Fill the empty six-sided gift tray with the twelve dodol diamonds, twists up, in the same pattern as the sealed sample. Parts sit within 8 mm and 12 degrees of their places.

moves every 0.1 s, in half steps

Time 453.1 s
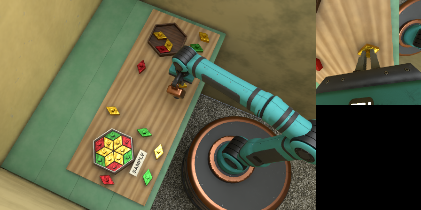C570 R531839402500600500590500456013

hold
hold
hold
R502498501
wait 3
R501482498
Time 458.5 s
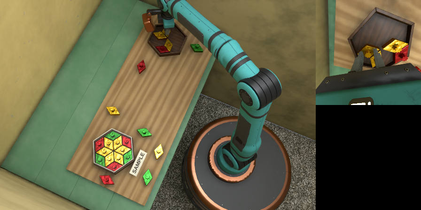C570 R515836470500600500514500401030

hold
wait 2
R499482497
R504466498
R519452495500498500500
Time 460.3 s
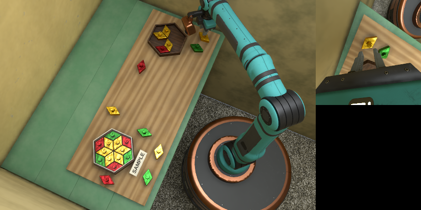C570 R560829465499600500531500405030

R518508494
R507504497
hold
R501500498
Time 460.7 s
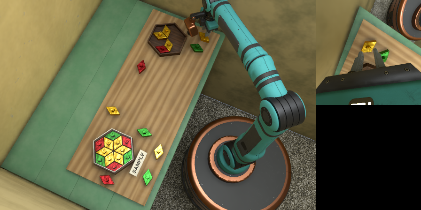C570 R562830465500600500531500405030

hold
hold
R501508498
R501518498
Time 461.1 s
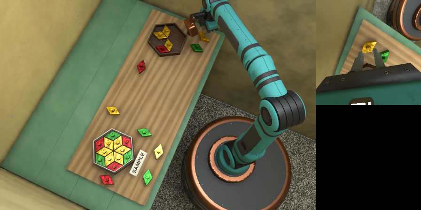C570 R562831465500600500531500405030

R501532498
R499536497
R499532497
R499526497
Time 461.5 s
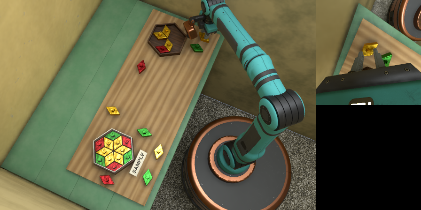C570 R562837465500600500531500405030

R501514498
hold
hold
R501498498502500501481
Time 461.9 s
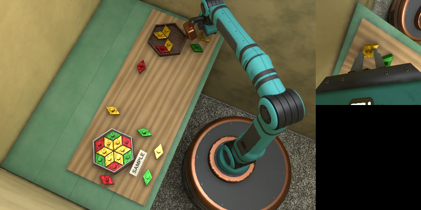C570 R562838465500600500531500405030

hold
hold
R499496497500500500497
hold
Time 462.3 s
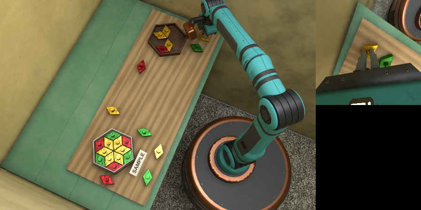C570 R562838465500600500531500405012

hold
R502498497
hold
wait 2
R501478498
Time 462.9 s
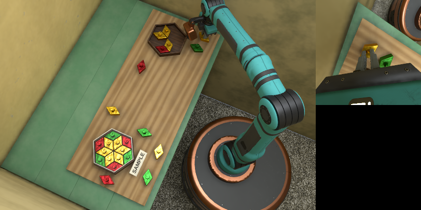C570 R562839465500600500531500405012

R498458499
R486432496500494500500
R467420489500488500500
R433426483500476500500
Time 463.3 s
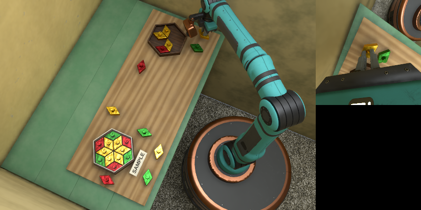C570 R560830465500600500533500406012

R402442475500466500500
R379466472500456500500
R371486470500454500500
R375502470500456500500
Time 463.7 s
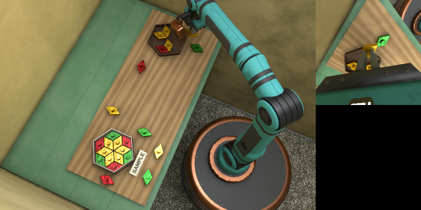C570 R542823461500600500553500415012

R390514472499460502500
R418526480499470502500
R447534486499480502500
R475532492
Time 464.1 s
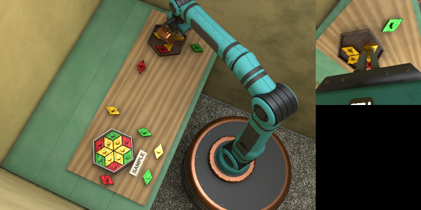C570 R527827458500600500568500427012

R489524495
R498512496
R499506497
hold
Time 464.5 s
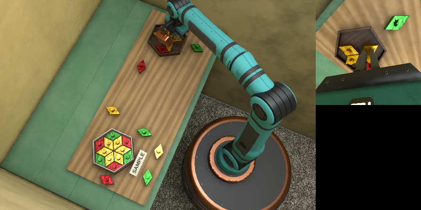C570 R526830457500600500569500428012

hold
hold
hold
R502500497
R502504497
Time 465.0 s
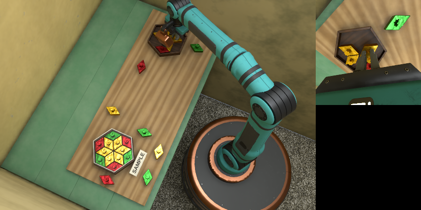C570 R526831457500600500569500428012

R502508497500498500500
R501510498
R501512498
R501512498
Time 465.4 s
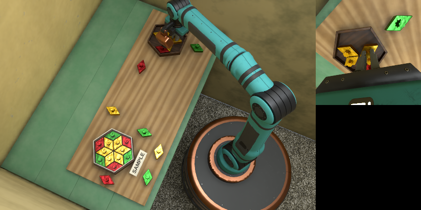C570 R526833457500600500570500428012

R502512497
R501512498
R501512498
R501512498
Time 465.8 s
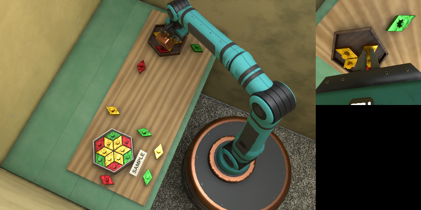C570 R526835457500600499570500428012

R499510497502500501518
hold
hold
R502498497
hold
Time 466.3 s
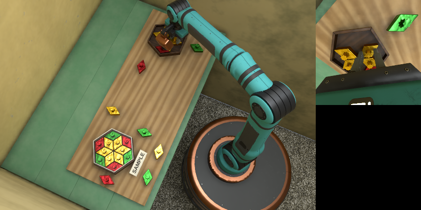C570 R526837457500600500570500428030

hold
R501482498
R505464496
R521450492500494500500
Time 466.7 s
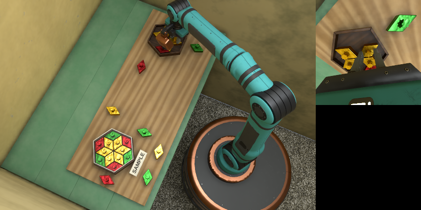C570 R526836457500600500570500428030

R544448485500486500500
R576458476500474500500
R600472467500466500500
R608488465501464498500
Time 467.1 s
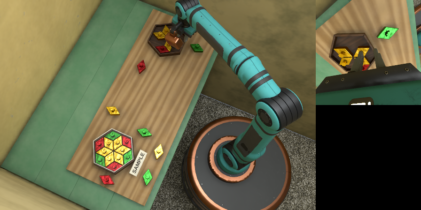C570 R536828454499600500578501437030

R602498468501466498500
R580506474501472498500
R559510480500480500500
R536512487498488499500
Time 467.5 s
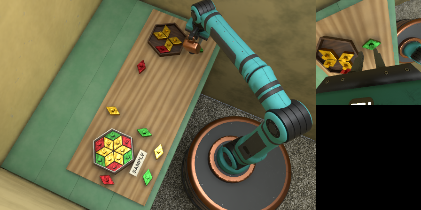C570 R550828450499600500587501452030

R518510494
R507508497
hold
hold
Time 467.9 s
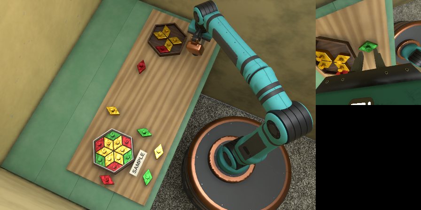C570 R552830449500600499589500454030

hold
hold
R501508498502502501500
R501518498502504501500
R499532497500506500500
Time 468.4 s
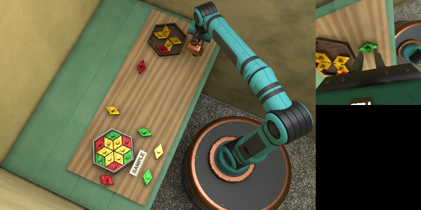C570 R553832449500600500588500453030

R499536497500506500500
R499534497
R501526498
R501514498500502500500
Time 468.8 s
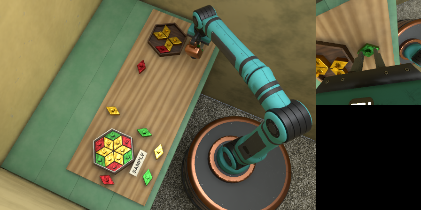C570 R552838449500600500587500451030

hold
hold
R502498497500500500481
hold
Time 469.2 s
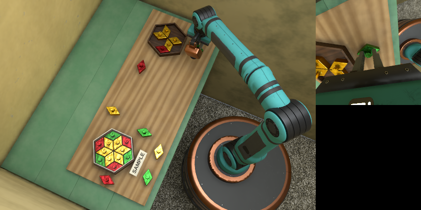C570 R552838449500600500587500450014

hold
R501498498500500500497
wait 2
R501480498
R498460499503502499500
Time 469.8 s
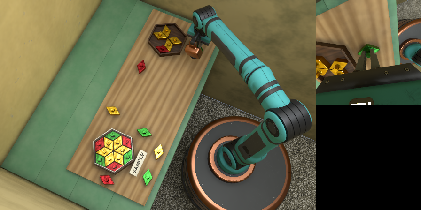C570 R552837449500600499587500450013

R487434499503508499500
R470422503500516500500
R445428506500526500500
R424444512500536500500
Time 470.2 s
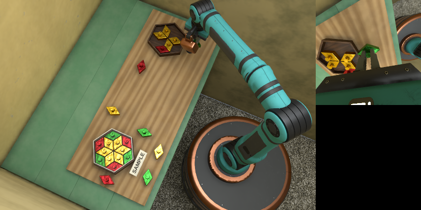C570 R547826450500600500581500442013

R412464514500544500500
R406478515500546500500
R404490514500548500500
R406494512502548501500
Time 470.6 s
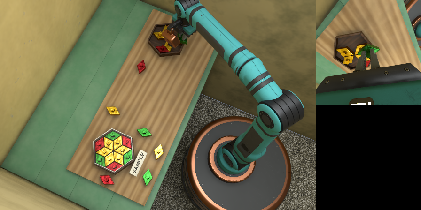C570 R531823453501600500563499422013

R406496512501548503500
R404496514501548503500
R404500514499546502500
R404502514500546500500
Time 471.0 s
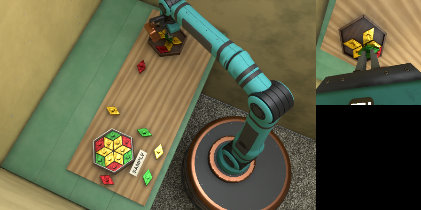C570 R516823456500600500540499408013

R407508513502546501500
R411516511502544501500
R431524509502534501500
R455532505499522502500
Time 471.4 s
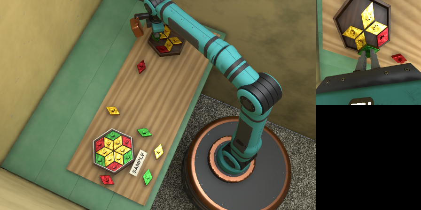C570 R502826458501600500517500402013

R477528503
R491522499
R497512498502502501500
hold
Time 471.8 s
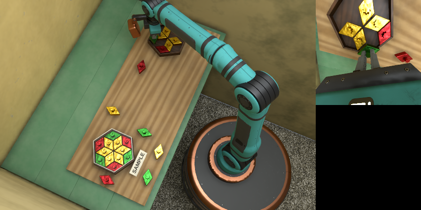C570 R500830459500600500514500401013

hold
R502498497
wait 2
R501500498
R501504498
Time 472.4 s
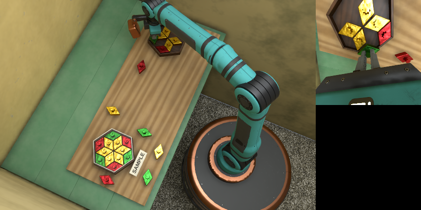C570 R500830459500600500514500401013

R501508498
R502512497
R502512497
R501512498
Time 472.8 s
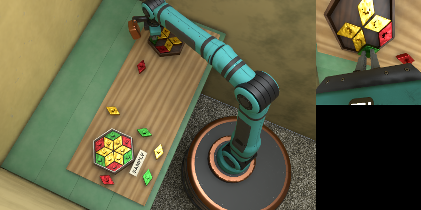C570 R500833458500600500514500401013

R501512498
R501512498
R499512497
R499512497
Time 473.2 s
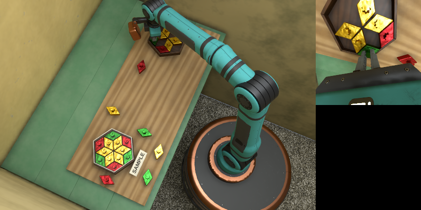C570 R500835459500600500514500401013

R499510497500500500517
hold
hold
hold
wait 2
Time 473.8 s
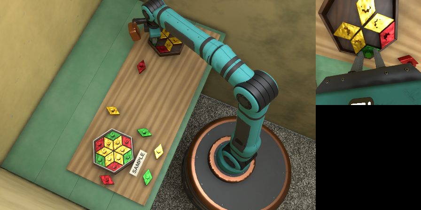C570 R500837459500600500514500401030

R502482497
R500466493
R493452477500506500500
R484448457500512500500
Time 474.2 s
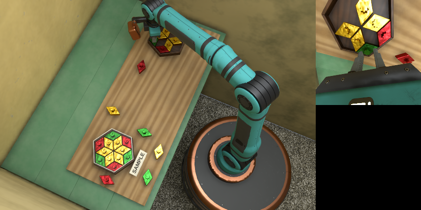C570 R499832457500600500512500401030

R471458428500522500500
R463472404500528500500
R455486386500532500500
R453494382500534500500
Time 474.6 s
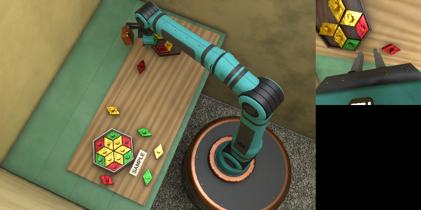C570 R493828442500600500497500400030

R456498388500532500500
R462504402500528500500
R470506423499522502500
R479510443499516502500
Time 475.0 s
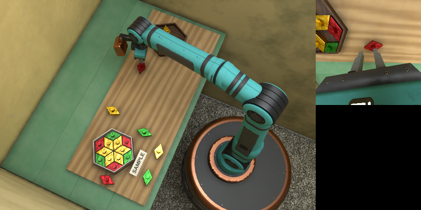C570 R487828428501600500483501402030

R488510467499510502500
R494510482
hold
hold
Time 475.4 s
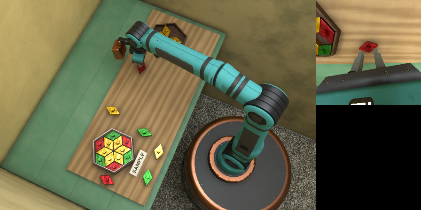C570 R485830424500600500478500402030

R501500498
hold
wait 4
R501508498500502500500
R501518498
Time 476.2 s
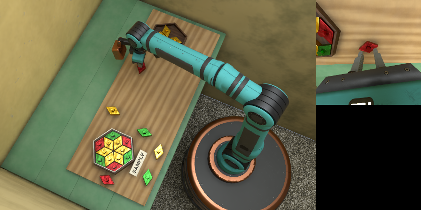C570 R485831424500600500478500402030

R501530498500504500500
R500536500500504500500
R501534498
R501528498
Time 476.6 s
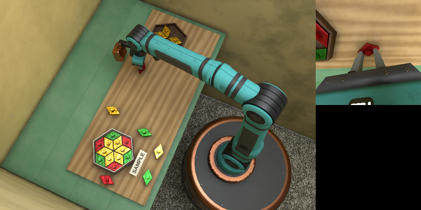C570 R485837424500600500476500403030

hold
hold
hold
R501498498500502500481
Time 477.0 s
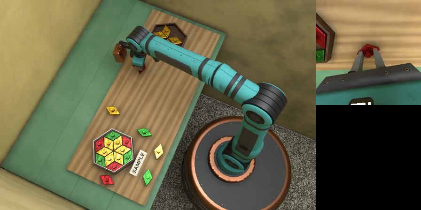C570 R485838424500600500476500403030

hold
hold
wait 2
R501498498502500501497
hold
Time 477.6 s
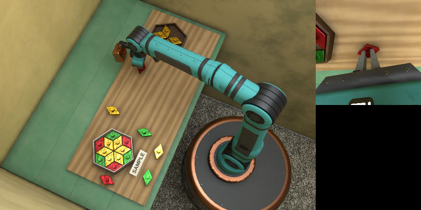C570 R485838424500600500475500403013

hold
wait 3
R502498501
hold
hold
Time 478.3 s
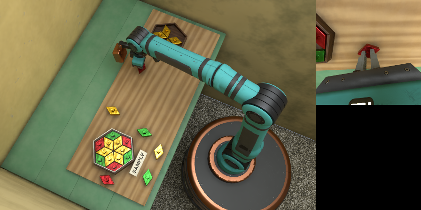C570 R485838424500600500475500403013

hold
R501482498
R502464501
R505438510500504500500
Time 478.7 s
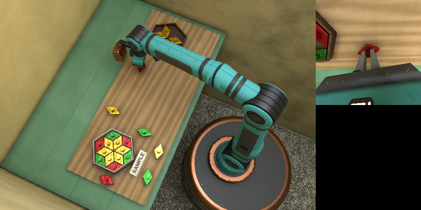C570 R485837424500600500475500403013

R511424523500508500500
R524426552500520500500
R535440580500530500500
R544460604500540500500
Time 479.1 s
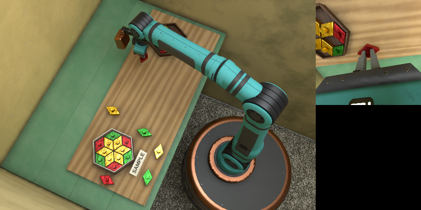C570 R488825431500600500466500406013

R549478615500544500500
R552488619500544500500
R553494620501546498500
R552500621501546498500
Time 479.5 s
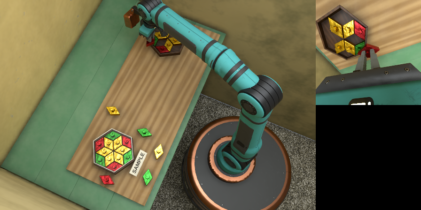C570 R497823453500600500441499419013

R552502619501544498500
R548510609501540498500
R541516593503536499500
R529526567503526499500
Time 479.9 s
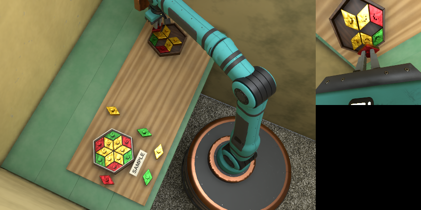C570 R505825470500600500424500435013

R520532540502516501500
R510530518
R506522506
R502512501
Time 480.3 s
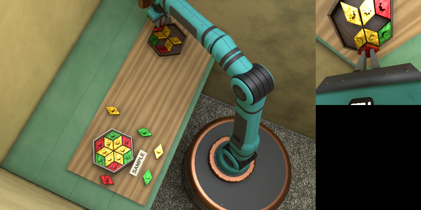C570 R507830474500600500421499438013

R501504498
hold
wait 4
R500496496
hold
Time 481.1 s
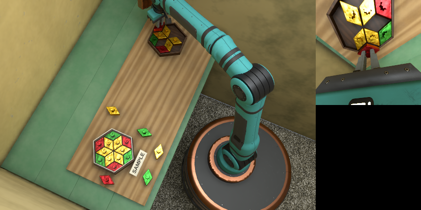C570 R507830474500600500421500438013

hold
hold
hold
R499500497
R499504497500502500500
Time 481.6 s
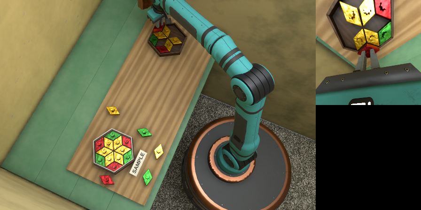C570 R506831474500600500421500438013

R499508497
R501510498
R501512498
R501512498
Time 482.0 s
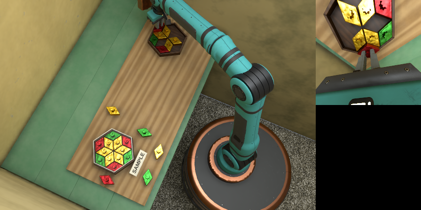C570 R506833474500600500421500439013

R501512498
R502512497
R502512497
R501512498
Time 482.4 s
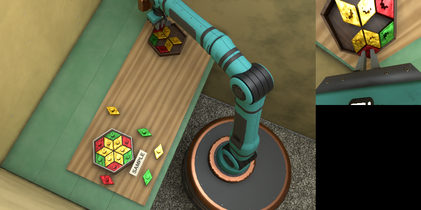C570 R506835474500600500421500439013

R499508497500500500517
R499504497
hold
hold
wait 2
